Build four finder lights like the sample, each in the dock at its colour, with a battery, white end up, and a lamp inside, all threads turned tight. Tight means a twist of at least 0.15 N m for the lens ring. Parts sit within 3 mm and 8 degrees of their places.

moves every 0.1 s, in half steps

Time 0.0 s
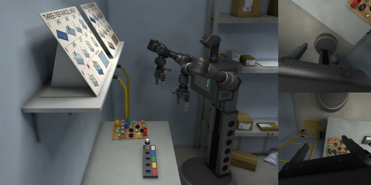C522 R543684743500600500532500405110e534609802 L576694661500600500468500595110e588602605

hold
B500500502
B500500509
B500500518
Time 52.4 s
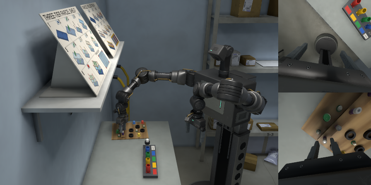C522 R466750674500600500551500586036e506647707 L577694561500600500451500587110e598602508

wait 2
R500500500
hold
R500500500500500500474
hold
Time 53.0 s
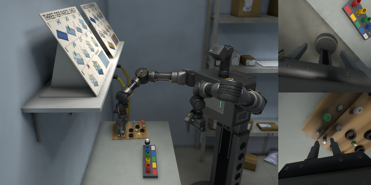C522 R466751674500600500551500586036e506648707 L577694561500600500451500587110e598602508

hold
hold
hold
hold
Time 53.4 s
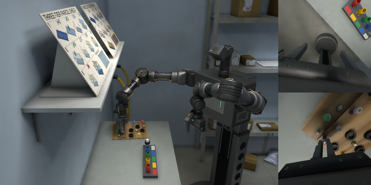C522 R466751674500600500551500586013e506647707 L577694561500600500451500587110e598602508

R500492500
R500480500500500500497
R500462500500500500497
R502442498500500500497
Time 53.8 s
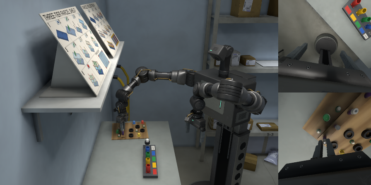C522 R466746674500600500551500586013e506645708 L577694561500600500451500587110e598602508

R503430494500500500497
R506430487500500500497
R514440466500500500497
R524452435500500500497
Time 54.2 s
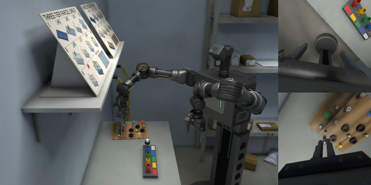C522 R468734671500600499551501586013e507638710 L577694561500600500451500587110e598602508

R535468409502498500497e487480451
R541480396502500498497e484482434
R543486388500500498497
R545490388500500500497
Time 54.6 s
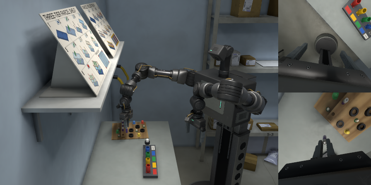C522 R475729652500600500551500586013e504635699 L577694561500600500451500587110e598602508

R545492390500500500497
R545492390500500500497
R545490388498500500497
R545490388498500500497e499496406
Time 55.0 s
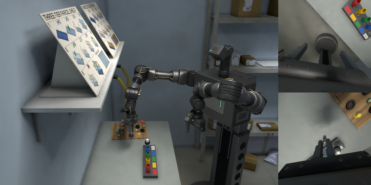C522 R485727627500600500551500586013e502635683 L577694561500600500451500587110e598602508

R545490388498500500497e504494403
R545490390500500500497e508494400
R545492390500500500497e517482395
R543490388500500500497e524480393
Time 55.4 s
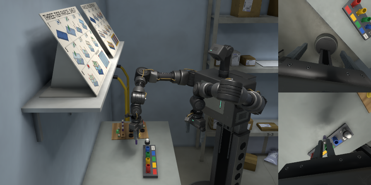C522 R493726605500600500551500586013e504633663 L577695561500600500451500587110e598602508

R543490388500500500497
R543488388498500500506
R544492392
R545492390
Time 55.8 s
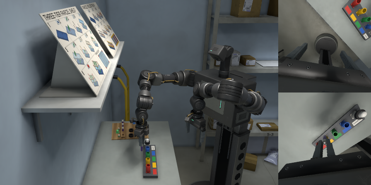C522 R501724586500600500551500586013e510633643 L577694561500600500451500587110e598602508

R544496394
R541500398
R531506418
R520514447
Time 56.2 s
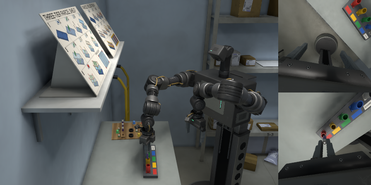C522 R509724565500600500551500586013e521635624 L577694561500600500451500587110e598602508

R511514474
R504510491
hold
hold
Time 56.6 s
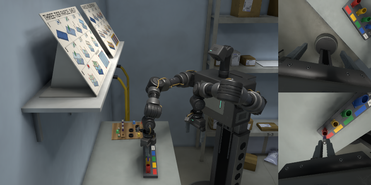C522 R510726563500600499551500586013e523637620 L577694561500600500451500587110e598602508

hold
R500516502
R499538504
R499568504
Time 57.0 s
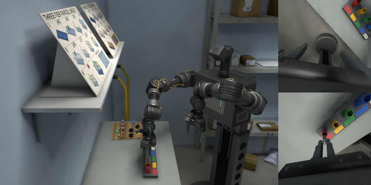C522 R510729563500600500551500586013e523639620 L577694561500600500451500587110e598602508

R500584500e508552487
R500580500e511548486
R500558498e508536489
R502530500
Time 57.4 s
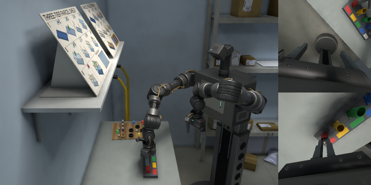C522 R510745563500600500551500586013e525649618 L577695561500600500451500587110e597602508

hold
hold
hold
hold
R500500500502500500517
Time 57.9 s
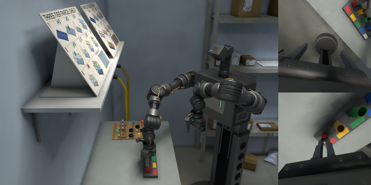C522 R510745563500600499551501586013e525649618 L577694561500600500451500587110e598602508

hold
hold
hold
hold
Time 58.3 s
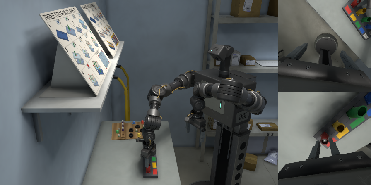C522 R510745563500600500551500586030e525650617 L577694561500600500451500587110e598602508

hold
R498492502
R497480508
R491470529
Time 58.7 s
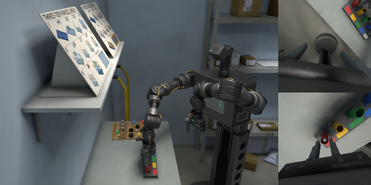C522 R510742564500600500551500586030e525648618 L577694561500600500451500587110e598602508

R479470559
R468478588
R462488605
R461496615
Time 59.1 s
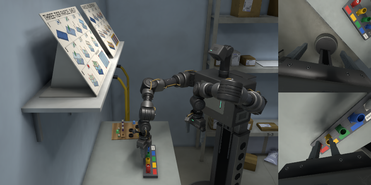C522 R504739582500600500551500586030e514643633 L577694561500600500451500587110e598602508

R461500615
R461502615e461486605
R460504617
R458504616
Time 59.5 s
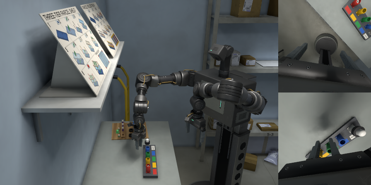C522 R496739604500600500551500586030e505641655 L577694561500600500451500587110e598602508

R458504616
R458502616
R458502616e491490604
R461504615e498488599
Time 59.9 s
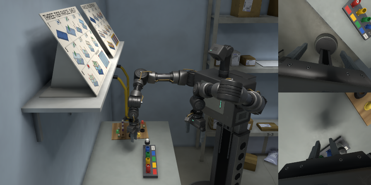C522 R487740627500600500551500586030e502640676 L577694561500600500451500587110e598602508

R461504615
R460504617
R458502616
R458502616
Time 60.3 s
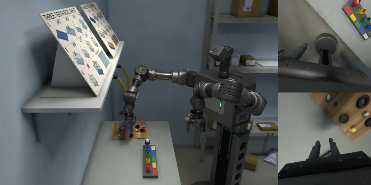C522 R479741650500600500551500586030e503639694 L577694561500600500451500587110e599602508

R459502614
R459504614
R461504615
R461508613
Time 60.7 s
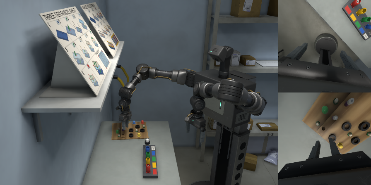C522 R471741673500600500551500586030e507640710 L577694561500600500451500587110e599602508

R462510605e519522554
R470516586e515530541
R479520557e506522521
R491520529
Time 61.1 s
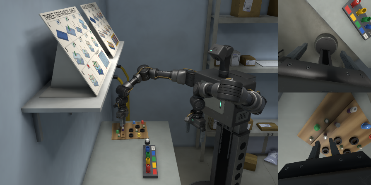C522 R466745688500600500551500586030e510644718 L577694561500600500451500587110e598602508

R496510509
hold
hold
hold
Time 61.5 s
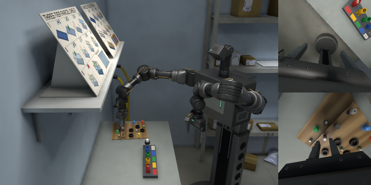C522 R465745689500600500551500586030e510645718 L577694561500600500451500587110e598602508

R500510500
R500520500
R502526500
R500524500
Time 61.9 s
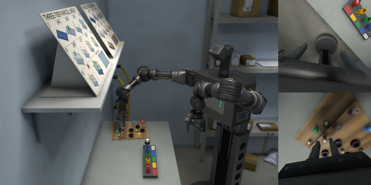C522 R466749689500600500551500586030e509647717 L577694561500600500451500587110e598602508

hold
R500506500
hold
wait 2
R500498500500500500480
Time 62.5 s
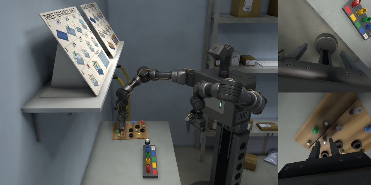C522 R466751689500600500551500586030e509648717 L577694561500600500451500587110e598602508

hold
hold
hold
R500492500
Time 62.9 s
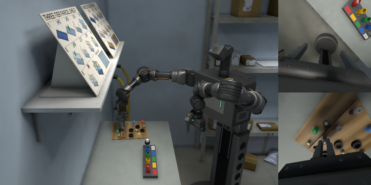C522 R465751689500600500551500586013e509648717 L577694561500600500451500587110e598602508

R500480500500500500497
R500462500500500500497
R500442500500500500497
R503432494500500500506
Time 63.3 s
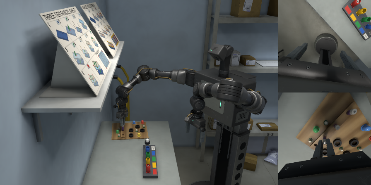C522 R465744689500600500551500586013e510644719 L577694561500600500451500587110e598602508

R507430485
R517440464
R526450436
R537464411e488476467
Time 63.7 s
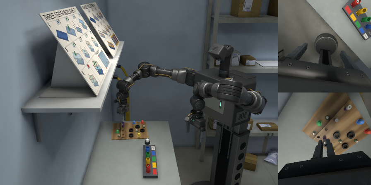C522 R468732682500600500551500586013e511638719 L577694561500600500451500587110e598602508

R541476396e482482454
R545482390e480484443
R545486388
R546488393
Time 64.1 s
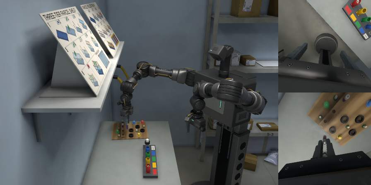C522 R477728661500600500551500586013e507635708 L577694561500600500451500587110e598602508

R546486393
R546486391
R545486388e486482410
R545488390e491472405
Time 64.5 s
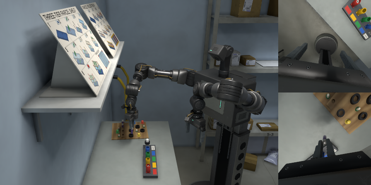C522 R486725640500600500551500586013e503634693 L577694561500600500451500587110e598602508

R545490390e495474404
R546492391
R545494390
R545494390
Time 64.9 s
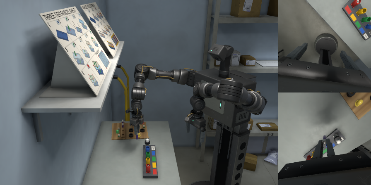C522 R495724618500600500551500586013e503631673 L577694561500600500451500587110e598602508

R545496390
R545496390
R546496391
R544498394e531502400
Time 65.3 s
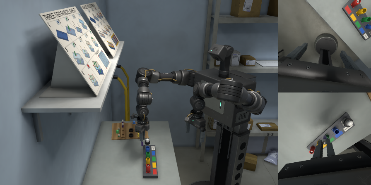C522 R503723596500600500551500586013e506632653 L577694561500600500451500587110e598602508

R540504402e533506406
R533512419e533508421
R522518447
R511516474
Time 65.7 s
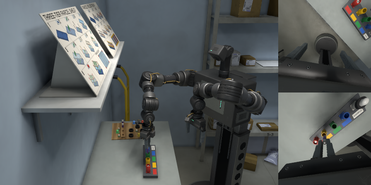C522 R510724581500600500551500586013e513634637 L577695561500600500451500587110e598602508

hold
hold
hold
hold
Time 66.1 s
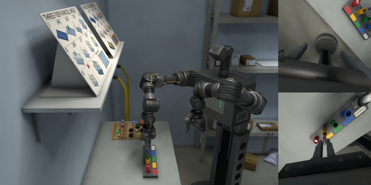C522 R511726579500600500551500586013e513634636 L577694561500600500451500587110e598602508

R500516500
R500538502
R500568502
R500584500
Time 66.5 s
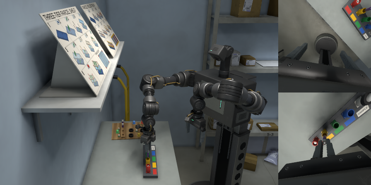C522 R511733579500600500551500586013e513639635 L577694561500600500451500587110e598602508

R500578500
R500556500
R500526500
R502508500
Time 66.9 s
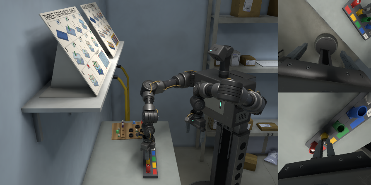C522 R511745579500600500551500586013e514648633 L577694561500600500451500587110e598602508

hold
hold
hold
R500500502500500500517
hold
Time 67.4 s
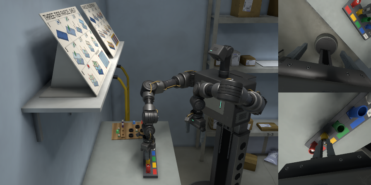C522 R511745579500600500551500586013e514648634 L577694561500600500451500587110e598602508

hold
hold
hold
hold
R500492502
